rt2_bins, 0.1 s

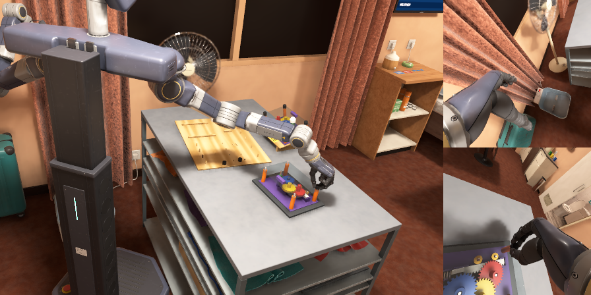R 231 -786 93, 0 0 -100, 22 -98 0, 8, tips 15 32 124, 23 55 125, 6 56 124, -11 43 56, -22 41 51. L 368 495 324, 0 0 -100, -100 0 0, 96, tips 15 12 123, 21 -106 124, 4 -106 125, -13 -107 122, -28 -104 102. Base. Camera -1013 -669 924, 84 19 -52, 28 -96 10

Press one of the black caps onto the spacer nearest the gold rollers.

0 128 128 128 128 128 128 255 128 128 128 128 128 128 128 128 128 128 128 128 128 128 128 128 128 128 128 128 128 0 128 128 128 128 128 128 128 128 128 128 128 128 128 128 128 128 128 128
